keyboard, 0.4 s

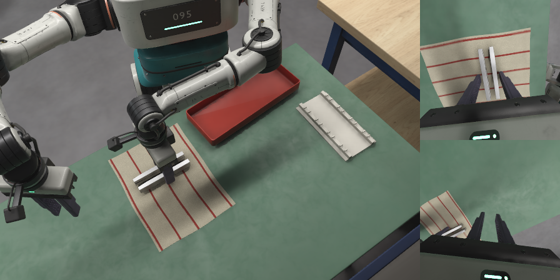R -354 767 303, 0 100 0, -100 0 7, 32. L -165 884 454, 0 100 1, -53 -1 85, 54. Camera 1763, -4 85 52, 100 5 0

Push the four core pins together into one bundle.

L> f3
